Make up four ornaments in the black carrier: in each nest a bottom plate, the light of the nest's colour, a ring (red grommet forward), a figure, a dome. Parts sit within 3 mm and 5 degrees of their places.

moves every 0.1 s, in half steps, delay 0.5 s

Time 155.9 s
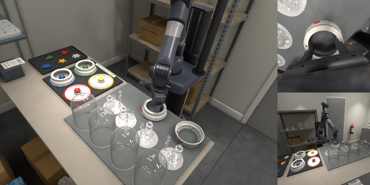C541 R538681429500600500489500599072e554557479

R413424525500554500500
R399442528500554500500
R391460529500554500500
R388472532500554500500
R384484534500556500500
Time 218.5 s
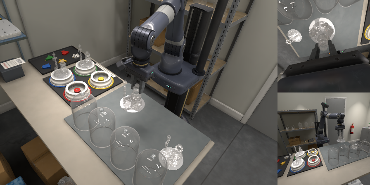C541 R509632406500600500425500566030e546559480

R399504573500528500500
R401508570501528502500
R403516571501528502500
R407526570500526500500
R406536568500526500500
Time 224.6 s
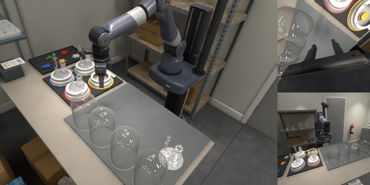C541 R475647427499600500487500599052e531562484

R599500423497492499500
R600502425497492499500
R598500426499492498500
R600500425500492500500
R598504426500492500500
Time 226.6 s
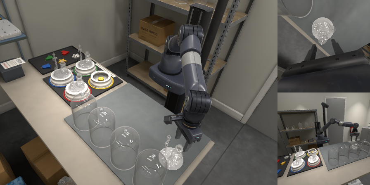C541 R559665363500600500463500593052e564587446

R497498503
R499498503
hold
hold
R500502500500494500500
R500508500500490500500
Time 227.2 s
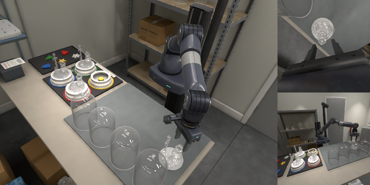C541 R559665363500600500463500593052e564587446

R500510500500488500500
R500510500500488500500
R500508500500488500500
R500508500
R499508503
R499510503
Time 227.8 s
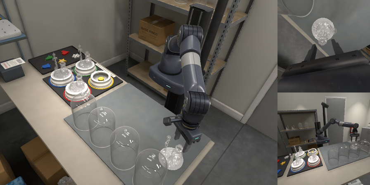C541 R559667363500600500458500591052e563588445

R499510503
R501510502
R501510502
R501510502
R499510503
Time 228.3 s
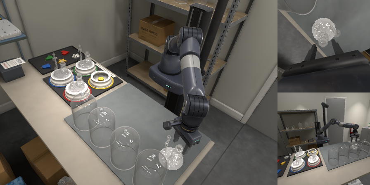C541 R559670363500600500453500588052e563589444

R499508503
R501508502
R501506502
hold
hold
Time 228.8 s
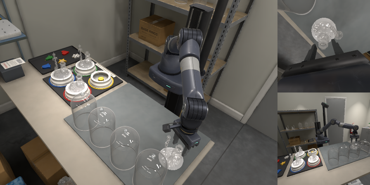C541 R559673362500600500453500588052e563591444

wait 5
R501496504500500500460
R501496504500500500460
R501498502500500500460
R499498503500500500462
R499498503
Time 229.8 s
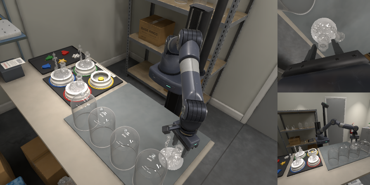C541 R559675362500600500453500588052e563591443

hold
hold
hold
R501488502
R498478505
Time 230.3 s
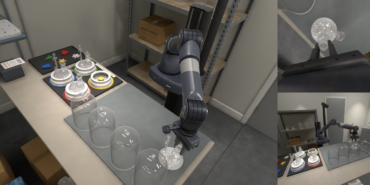C541 R559675363500600500453500588029e563591443

R488466520
R473458540
R452458565
R437466586
R427474599500502500500
R425480601
R427484601
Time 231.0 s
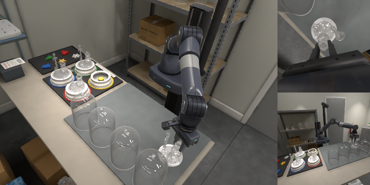C541 R557670365500600500453500588028e563588445

R425486601
R425486601
R424488602
R425488601501502502500
R425488601
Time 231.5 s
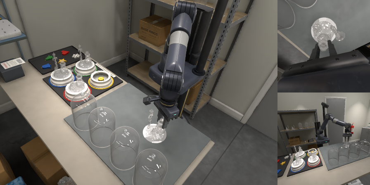C541 R537663391501600499454501589028e554567465

R425488601
R425490601
R425490601
R424490602
R427490599502502499500
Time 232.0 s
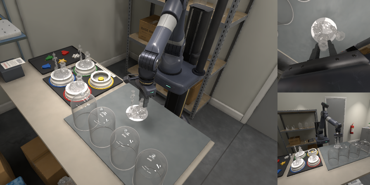C541 R516660418500600499455501589028e548557483

R425488601
R425490601
R424492602
R425496600
R425498600501502502500
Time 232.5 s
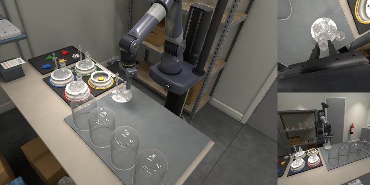C541 R497658443500600499455501589028e545553494

R426504597
R435512587
R453522563
R471526537
R487518516
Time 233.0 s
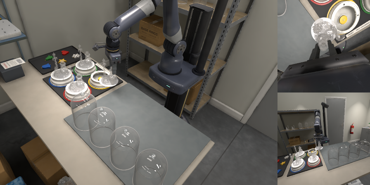C541 R477656469501600499456501590028e539552504

hold
hold
hold
hold
hold
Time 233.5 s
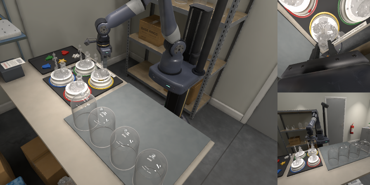C541 R464661487500600499456501590028e530555509

R501500497
hold
hold
hold
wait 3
R503500501
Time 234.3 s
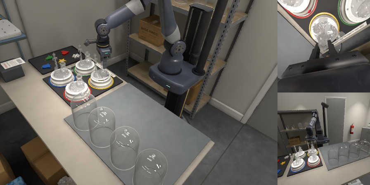C541 R464661486500600500456500590028e529555509

R508502503
R508504505
R505508502
R501510502
R501510502
R501506502
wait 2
R500502500500500500523
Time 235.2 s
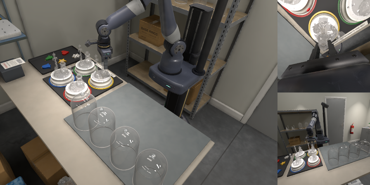C541 R465663487500600500456500590028e530555509

hold
hold
hold
hold
hold
R503494501
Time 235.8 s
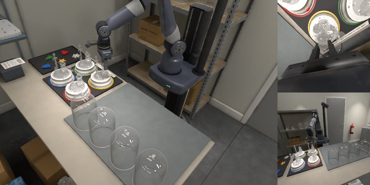C541 R465664487500600500456500590034e529555509

R503482501
R500468500
R500454500
R500440500501500502484
R499422496498496507500
R496408489494492511500
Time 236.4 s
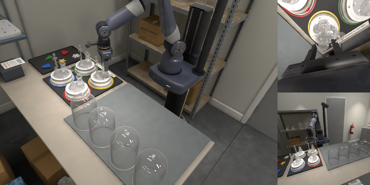C541 R465663487500600500456500590051e530555509

R494402472492490514500
R490412452492490514500
R488446430492490514500
R484476408492490514500
R480494392492490514500
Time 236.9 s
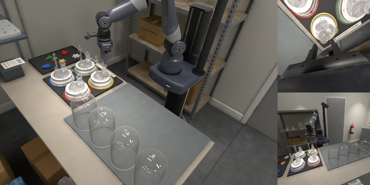C541 R464650486498600499455500589042e536552511

R478498382491488514500
R479498379489488515500
R479498378488488513500
R479498379488488513500
R479498378487488516500
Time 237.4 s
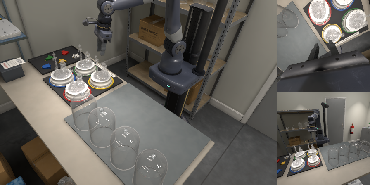C541 R461632468484598490446499584035e542550508

R481498377487488516500
R481500383488490513500
R483510393488490513500
R486522413489490511500
R491532450490492508500
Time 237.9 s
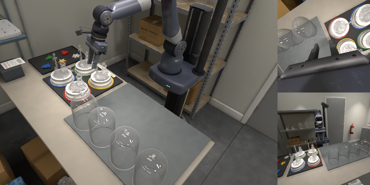C541 R456631438475595480438500578035e536554498

R494534479494496507500
R497518497497498503500
hold
hold
hold
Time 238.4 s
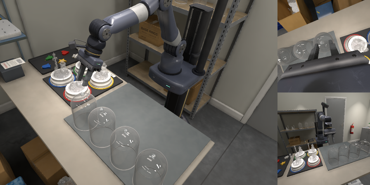C541 R452633408466589468431500572035e530563484

hold
hold
R501498504
R502498506
hold
hold
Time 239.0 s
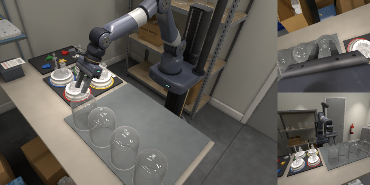C541 R451638405465587465429500570035e529564483

hold
R501502504
R504506505
R506508504
R508508505
R506508504
R501508504
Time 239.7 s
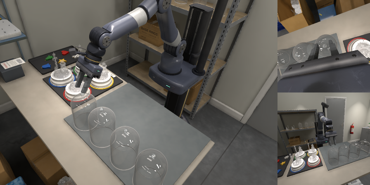C541 R451638405465587465429500570035e529564483

R501510502
R501510502
R503510503
R501510504
R501508502
